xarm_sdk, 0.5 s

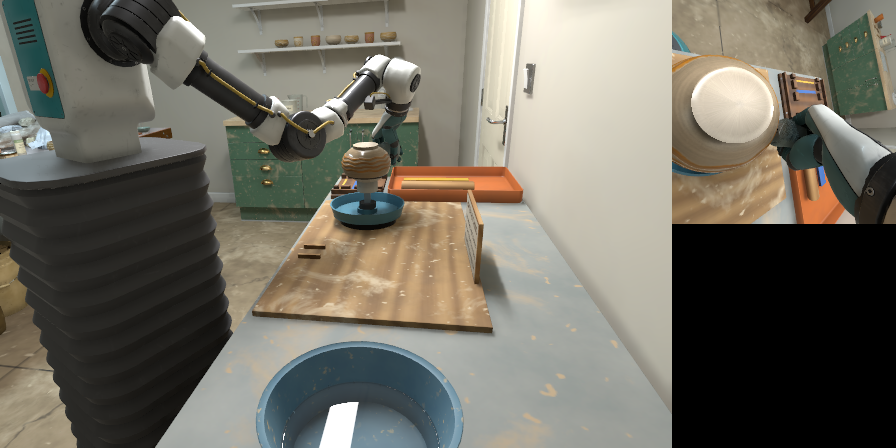R 569 -327 152, 11 -26 -96, 31 93 -22, 0, tips 15 47 121, 23 58 125, 4 57 125, -12 53 121, -27 55 109. Base. Camera -405 -891 412, 73 58 -36, 60 -80 -5
arm.set_servo_cartesian([568.6, -326.6, 152.3, -167.0, 10.6, 163.9])
arm.set_gripper_position(0)
arm.move_thumb(15.2, 47.1, 120.6)
arm.move_index(22.7, 58.3, 125.3)
arm.move_middle(4.4, 57.0, 124.8)
arm.move_ring(-12.1, 52.8, 121.4)
arm.move_little(-27.1, 54.7, 109.2)
base.move(0.0, 0.0, 0.0)

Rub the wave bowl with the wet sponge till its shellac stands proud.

arm.set_servo_cartesian([540.5, -373.4, 168.4, -167.3, 15.1, 151.2])
arm.move_thumb(18.4, 65.7, 111.2)
arm.move_index(20.3, 41.5, 118.4)
arm.move_middle(4.8, 49.3, 121.1)
arm.move_ring(-12.0, 52.5, 121.3)
base.move(-0.2, -0.4, 0.0)
